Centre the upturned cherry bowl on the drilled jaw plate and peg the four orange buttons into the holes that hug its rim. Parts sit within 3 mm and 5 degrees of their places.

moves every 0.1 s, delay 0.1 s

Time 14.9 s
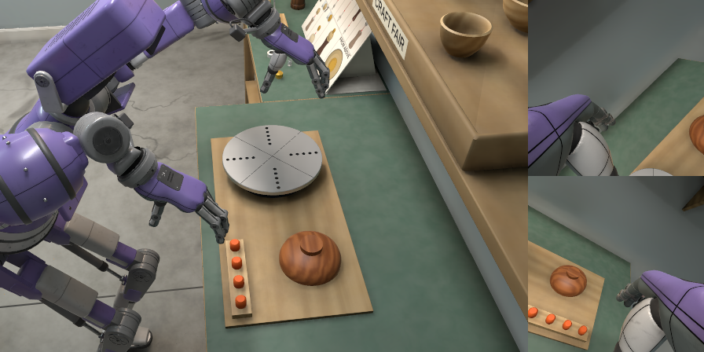C544 R469673398500600500600500491096t515488623i521606624m504606625r487607622e384638357 L515659477500600500400500509096t515512623i521394624m504394625r487393622e465644542

hold
B500498500
B501494500
B501489500
B502483501
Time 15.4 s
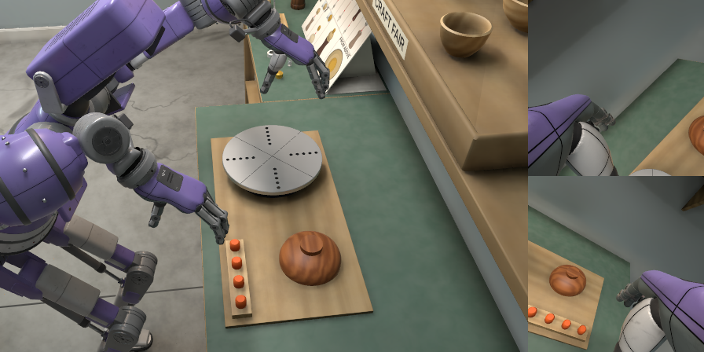C544 R469673396500600500600500491096t515488623i521606624m504606625r487607622e384638354 L515659475500600500400500509096t515512623i521394624m504394625r487393622e465644540

B502477501
B503472501
B503469500
B504466501
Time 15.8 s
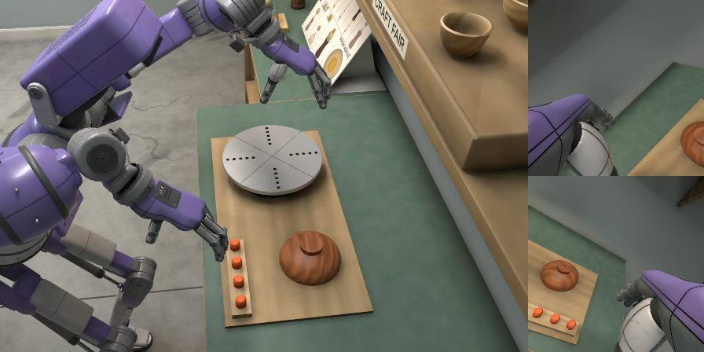C544 R469673385500600500600500491096t515488623i521606624m504606625r487607622e384638344 L515659464500600500400500509096t515512623i521394624m504394625r487393622e465644529

B504464501
B504462501
B503463501
B503463501
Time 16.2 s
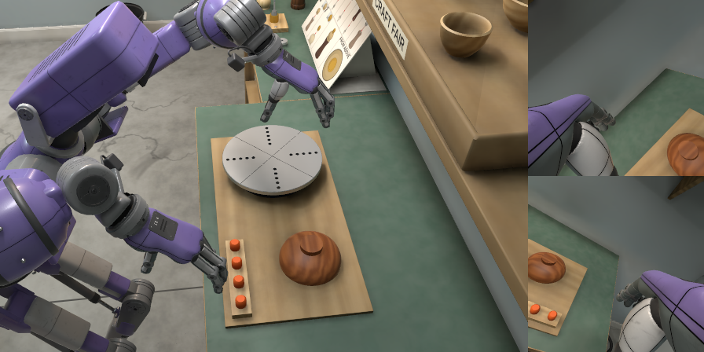C544 R470673370500600500600500492096t515488623i521606624m504606625r487607622e385638328 L516659449500600500400500508096t515512623i521394624m504394625r487393622e465644514

B503466501
B504467501
B503471501
B503476501
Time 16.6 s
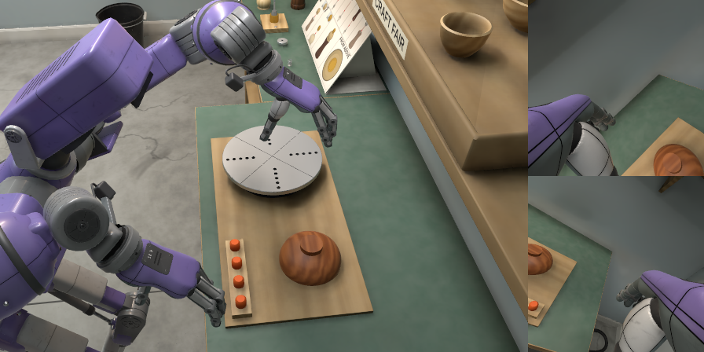C544 R470673356500600500600500492096t515488623i521606624m504606625r487607622e385638314 L516659436500600500400500508096t515512623i521394624m504394625r487393622e465644501

B502481500
B501486500
B501492500
hold
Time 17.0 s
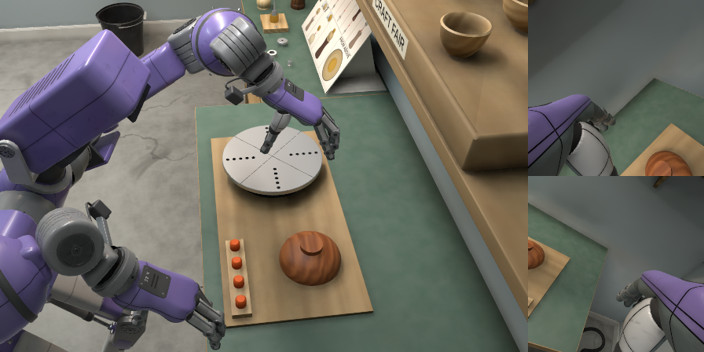C544 R470673350500600500600500492096t515488623i521606624m504606625r487607622e386638308 L516659429500600500400500508096t515512623i521394624m504394625r487393622e465644494

hold
hold
hold
hold
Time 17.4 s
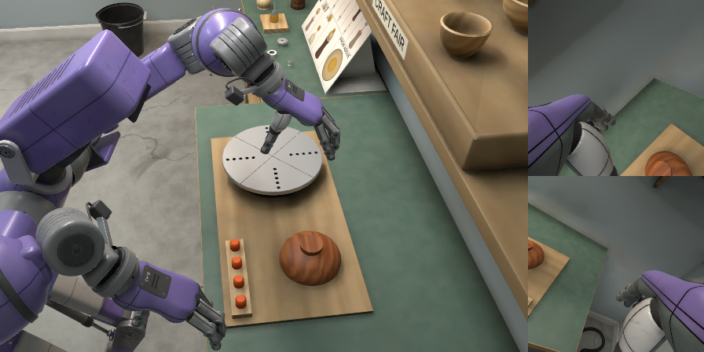C544 R470673350500600500600500492096t515488623i521606624m504606625r487607622e386638308 L516659430500600500400500508096t515512623i521394624m504394625r487393622e465644494

hold
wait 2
Li499500500m500504500
Li498500500m500524497r500516501
Li496500500m501550480r500544493
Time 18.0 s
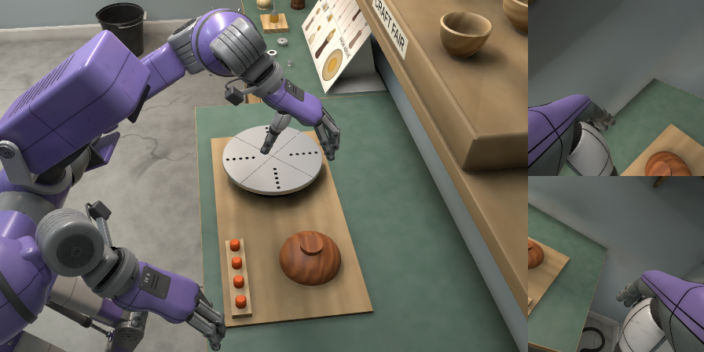C544 R470673350500600500600500492096t515488623i521606624m504606625r487607622e386638308 L516659430500600500400500508096t515512623i521394624m504397625r487394622e465644494

Li495500500m502554456r502562465
Lm502533457r503547448
Lm501512475r502518458
Lm500503493r501503481
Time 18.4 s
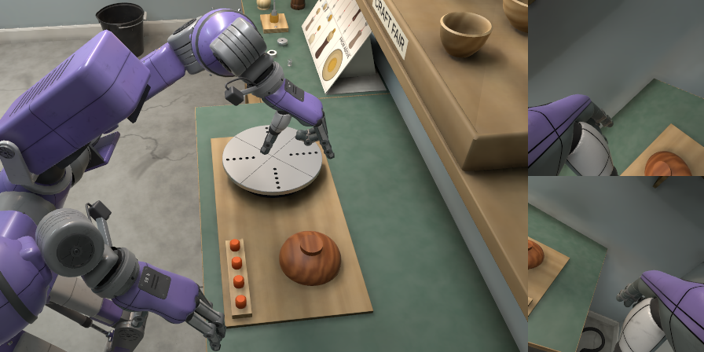C544 R470673350500600500600500492096t515488623i521606624m504606625r487607622e386638308 L516659430500600500400500508072t515512623i515396624m506455581r490460579e465644494

Lm500501495r500501493
Lt500499501i500502501r500501496
L501507500t500493501i500507501
L503516499t500488502i500512501
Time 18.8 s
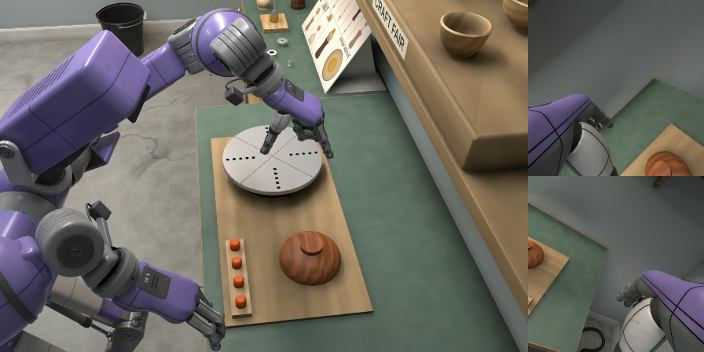C544 R470673350500600500600500492096t515488623i521606624m504606625r487607622e386638308 L516659430500600500400500508070t515512623i515398625m506456575r490460567e465645495

L507530498t500486501i500512500
L510541497i500509500
L512550497i500504500
L513555497t500496499e507526507
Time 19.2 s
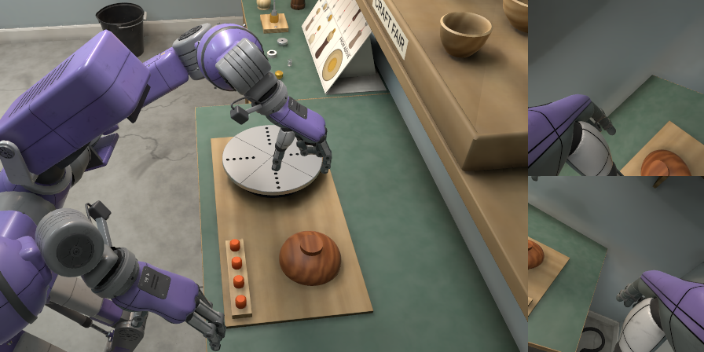C544 R470673350500600500600500492096t515488623i521606624m504606625r487607622e386638308 L519673429500600500400500508047t515496625i515412626m506456575r490460567e468653497

L512558497500501500500i500509500m500500499r500500499e506527507
L512557497t500499500i499500500m500500499e506526504
L511552497t500496500i500503500e505525503
L509547497t500499500i500496500m500500501e504523502
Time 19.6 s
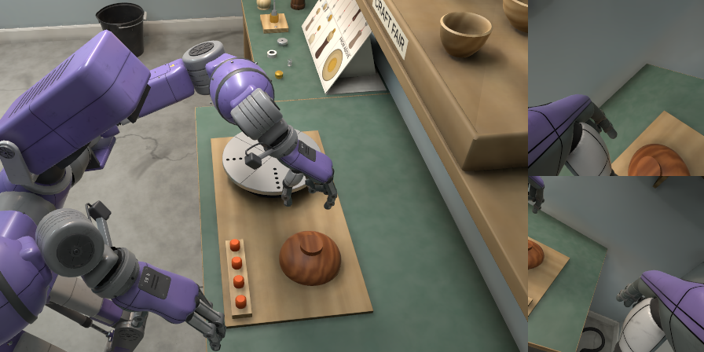C544 R470673350500600500600500492096t515488623i521606624m504606625r487607622e386638308 L524696428500600500400499509043t515494625i515416626m506456574r490460566e471664498

L506541498e502521503
L504532499t500501500e502516501
L503521500
L501515500
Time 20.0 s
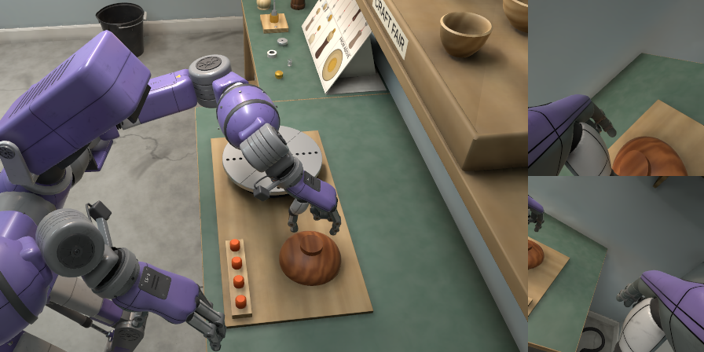C544 R470673350500600500600500492096t515488623i521606624m504606625r487607622e386638308 L527712427500600500400500509043t515493625i515414626m506456575r490460566e472671498

L500507500
hold
hold
L500505500
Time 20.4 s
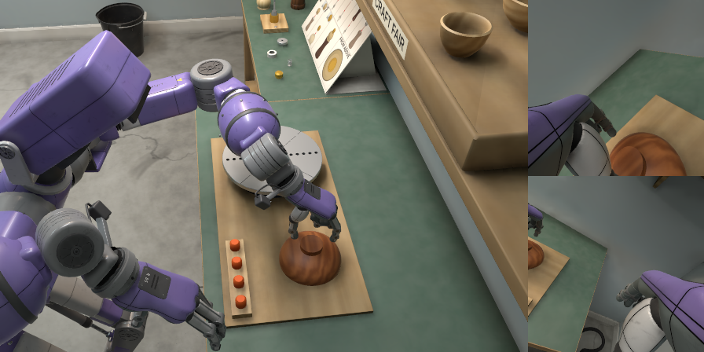C544 R470673350500600500600500492096t515488623i521606624m504606625r487607622e386638308 L527715427500600500400500509043t515493625i515414626m506456575r490460566e472672499

L500511500t500497500i500503500
L500514501
L499512501t500497500i500503500
L499509501t500497500i500504500
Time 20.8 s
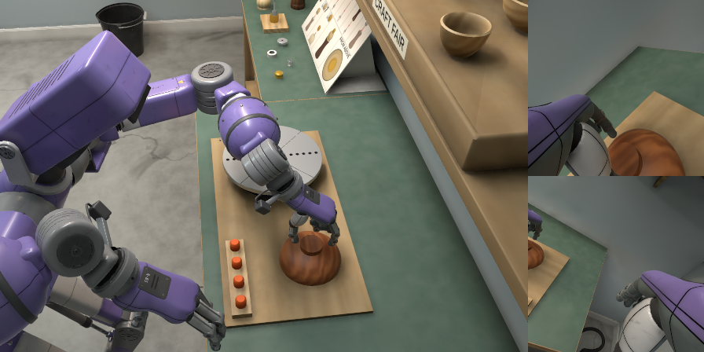C544 R470673350500600500600500492096t515488623i521606624m504606625r487607622e386638308 L527720427500600500400500509039t515490625i515416626m506456575r490460566e472674499

L500507501t500497500
L500505501t500497500i500504500
L500504500t500497500i500505500
Lt500497500i500505500
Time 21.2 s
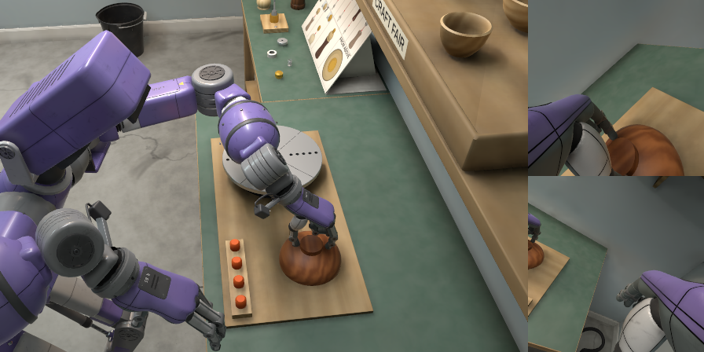C544 R470673350500600500600500492096t515488623i521606624m504606625r487607622e386638308 L527722427500600500400500509033t515487625i515421626m506456575r490460566e472676499

Lt500496500i500506500
Lt500496500i500506500
Lt500501500i500506500
Li500507499
L500499500t500497499i500505499
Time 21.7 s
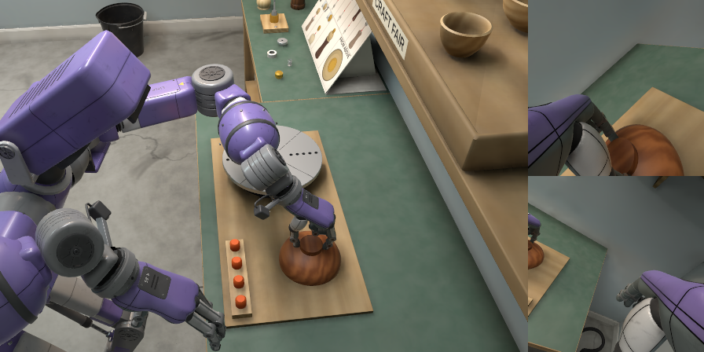C544 R470673350500600500600500492096t515488623i521606624m504606625r487607622e386638308 L527722427500600500400500509031t515487625i515427626m506456575r490460566e472676499

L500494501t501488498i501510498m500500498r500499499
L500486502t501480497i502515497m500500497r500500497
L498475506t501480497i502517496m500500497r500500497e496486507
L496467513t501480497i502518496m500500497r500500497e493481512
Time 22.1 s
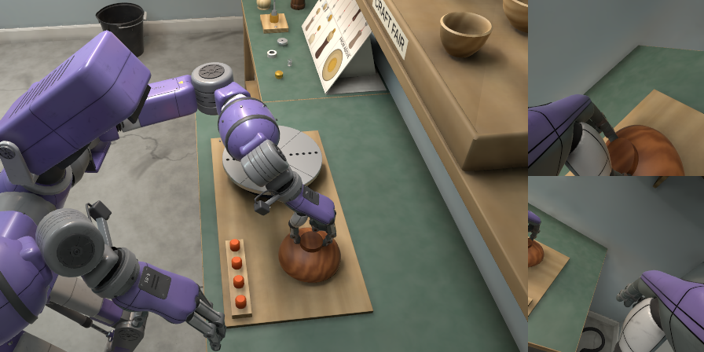C544 R470673350500600500600500492096t515488623i521606624m504606625r487607622e386638308 L526717428500600500400500509028t515484624i515428626m506456572r490460563e472673500

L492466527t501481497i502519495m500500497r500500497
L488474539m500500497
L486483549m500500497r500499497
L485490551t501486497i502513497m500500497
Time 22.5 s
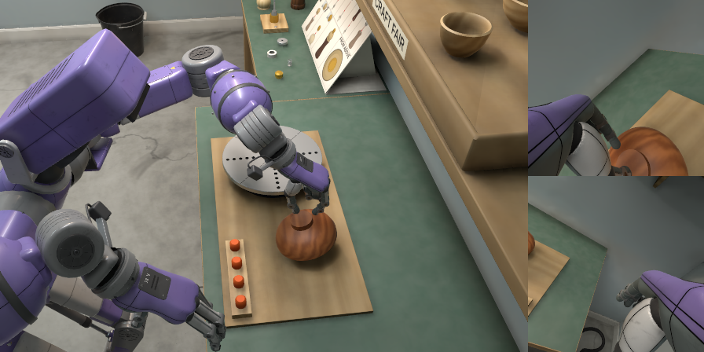C544 R470673350500600500600500492096t515488623i521606624m504606625r487607622e386638308 L522706443500600500400500509003t516468622i517444621m506456568r490460560e465669513

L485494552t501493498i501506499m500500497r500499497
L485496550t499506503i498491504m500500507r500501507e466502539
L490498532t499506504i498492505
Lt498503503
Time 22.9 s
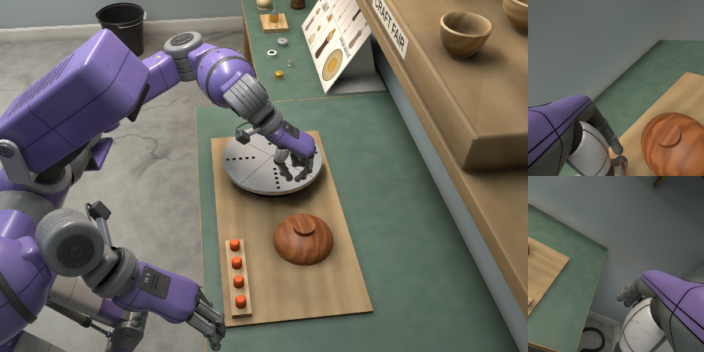C544 R470673350500600500600500492096t515488623i521606624m504606625r487607622e386638308 L516704462500600500400500509005t515469624i516441625m506457572r490460564e453670527

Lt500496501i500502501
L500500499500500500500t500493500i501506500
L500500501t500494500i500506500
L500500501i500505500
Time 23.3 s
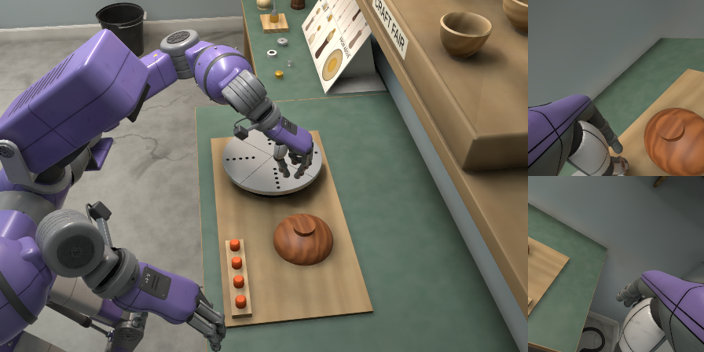C544 R470673350500600500600500492096t515488623i521606624m504606625r487607622e386638308 L516704462500600500400500509000t515464625i516444626m506456574r490460566e452670528

L501500498t500506500i499492499
L501501495t500513500i499485499
L502502493t500518500i499480499
L503502490t500519500i499481500
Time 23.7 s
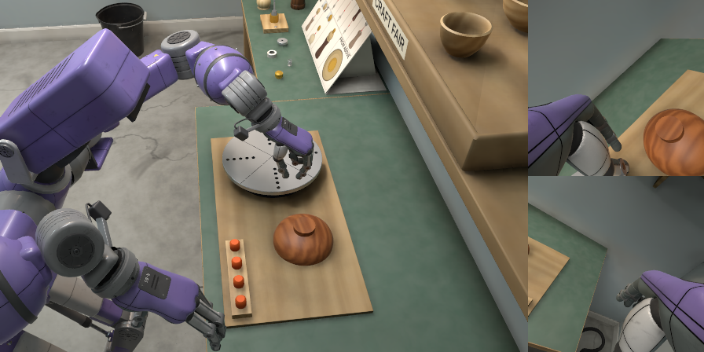C544 R470673350500600500600500492096t515488623i521606624m504606625r487607622e386638308 L516704461500600500400500509010t515471625i516436625m506456574r490460566e453670527

L505503487t500518500i500482500
L506504484t500513500i500487500
L506504481
L507504479
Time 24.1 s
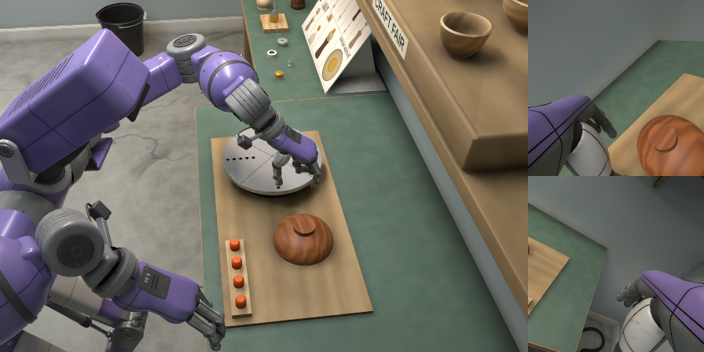C544 R470673350500600500600500492096t515488623i521606624m504606625r487607622e386638308 L519705455500600500400500509041t515491625i515415625m506456574r490460566e457670523

L507505479
L507506479
L506507481
L505508483e509500487
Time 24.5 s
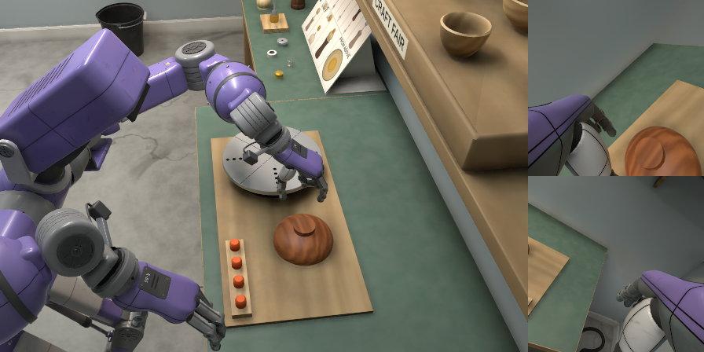C544 R470673350500600500600500492096t515488623i521606624m504606625r487607622e386638308 L522708445500600500400500509043t515493625i515413625m506456574r490460566e463671515

L504509487e507499489
L504509489
L503510493
L502510495
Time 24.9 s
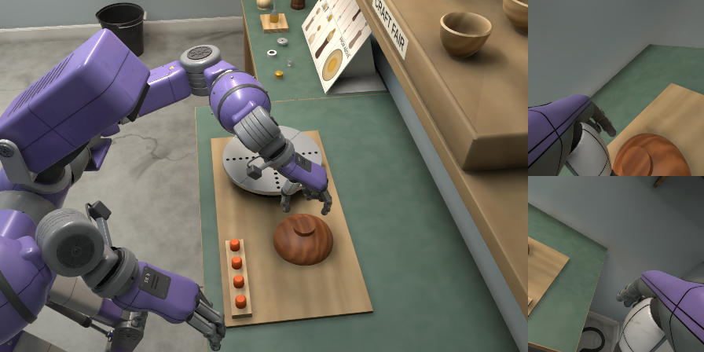C544 R470673350500600500600500492096t515488623i521606624m504606625r487607622e386638308 L523712441500600500400500509043t515493625i515413625m506456574r490460566e466671511

L501509497
L500507498
L500505500
L500504500
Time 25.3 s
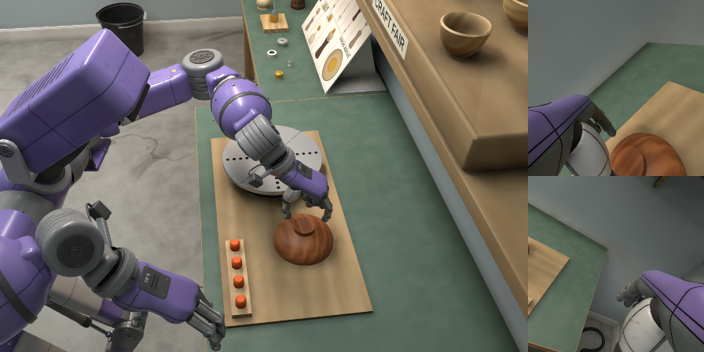C544 R470673350500600500600500492096t515488623i521606624m504606625r487607622e386638308 L524715440500600500400500509043t515493625i515413625m506456574r490460566e466673511

hold
L500501500
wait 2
L500506501t500498500i500504500
L500511501t500496500i500505500
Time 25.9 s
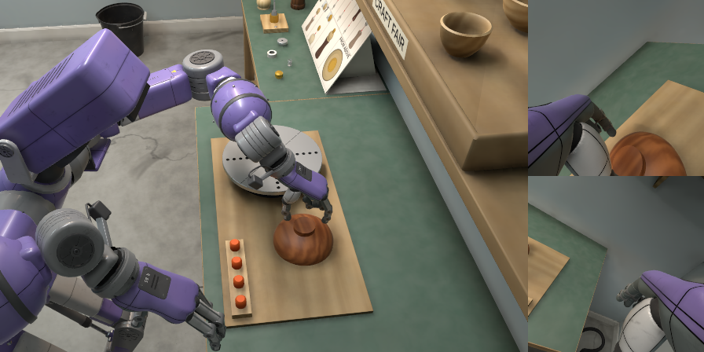C544 R470673350500600500600500492096t515488623i521606624m504606625r487607622e386638308 L524715440500600500400500509043t515493625i515413625m506456574r490460566e466673511

L499513501i500505500
L500511501t500497500i500505500
L500510500t500497500i500505500
L500508500t500497500i500505500
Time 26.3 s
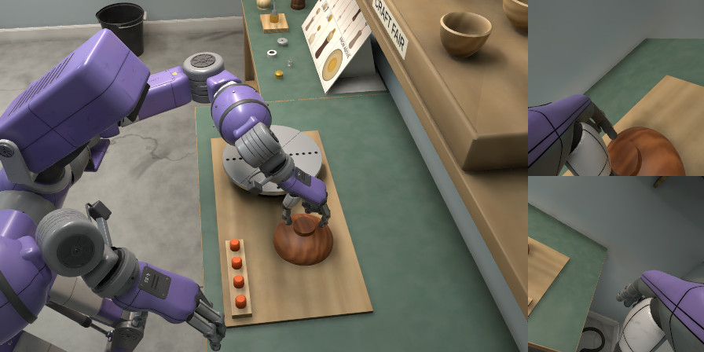C544 R470673350500600500600500492096t515488623i521606624m504606625r487607622e386638308 L523720440500600500400500509036t515489625i515420625m506456574r490460566e466676511

Lt500497500i500505500
Lt500497500i500505500
Lt500496500i500505500
Lt500500499i500501500
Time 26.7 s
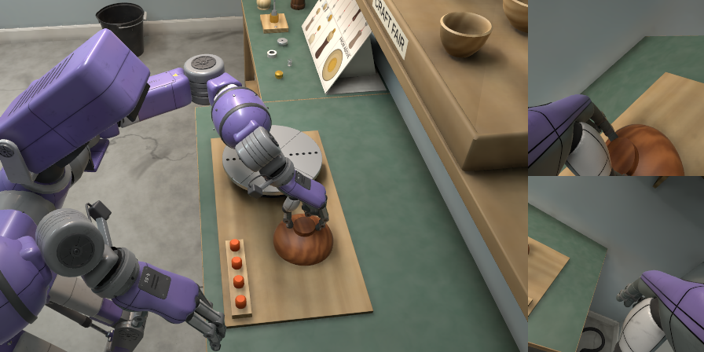C544 R470673350500600500600500492096t515488623i521606624m504606625r487607622e386638308 L523722440500600500400500509030t515486625i515425626m506456574r490460566e466676511

Lt501494499i501507499m500500499r500500499
Lt501487498i501513497m500500497r500500497
Lt501482497i502517496
L500499500m500500497r500500497
L500494500t501482497i502517496m500500497r500500497
L500486501m500500497
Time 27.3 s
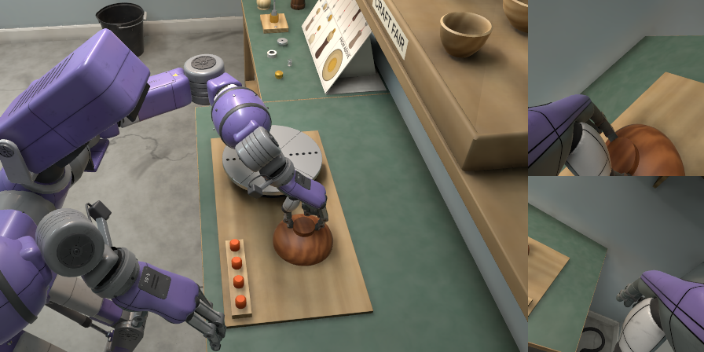C544 R470673350500600500600500492096t515488623i521606624m504606625r487607622e386638308 L523722440500600500400500509028t515484624i515427625m506456570r490460562e466676511

L499474505m500500497r500500497
L497465511e494481507
L492464523m500500497r500499497
L489467535
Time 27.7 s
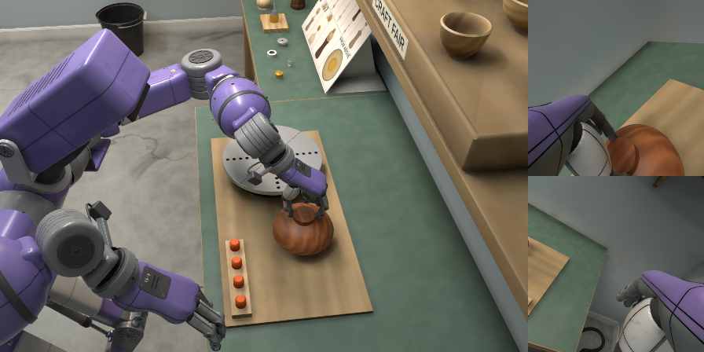C544 R470673350500600500600500492096t515488623i521606624m504606625r487607622e386638308 L523711443500600500400500509028t515484624i515427625m506456567r490460559e463670515

L486477545m500500497r500499498
L485485549
L485492551
L485496551m500499499r500498499
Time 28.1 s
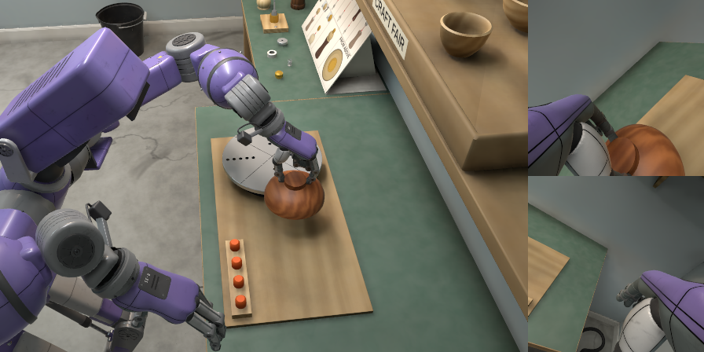C544 R470673350500600500600500492096t515488623i521606624m504606625r487607622e386638308 L517702462500600500400500509028t515484624i515427625m506456564r490459557e451670529

L484498553
L484498550
L485499547
L488502542
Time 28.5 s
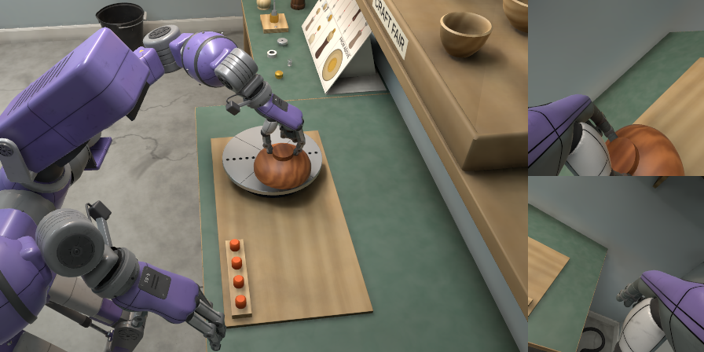C544 R470673350500600500600500492096t515488623i521606624m504606625r487607622e386638308 L511701481500600500400500509028t515484624i515427625m506455563r490457556e438672538

L490506533
L492509525
L495511516
L498511508
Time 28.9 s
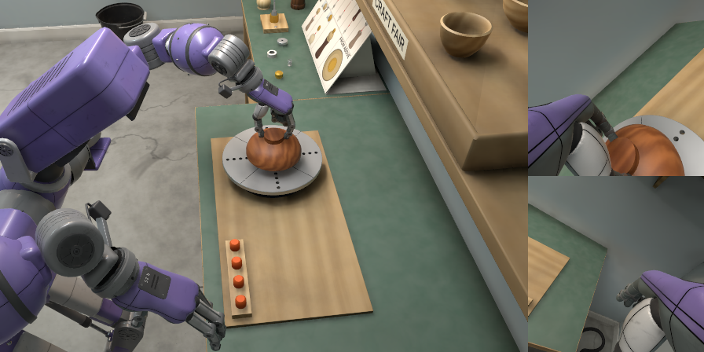C544 R470673350500600500600500492096t515488623i521606624m504606625r487607622e386638308 L506704496500600500400500509028t515484624i515427625m506455563r490457556e424675545

L500508503
L500504500
L500502500
hold
